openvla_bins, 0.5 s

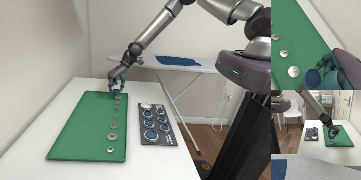R -103 0 820, -7 91 42, -85 16 -50, 25, tips 15 18 124, 15 72 126, 6 43 64, -9 41 57, -21 40 52. Camera 433, 8 -89 -44

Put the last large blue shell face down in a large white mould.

214 140 99 118 131 123 29 128 128 128 128 128 128 128 129 127 127 130 127 127 130 126
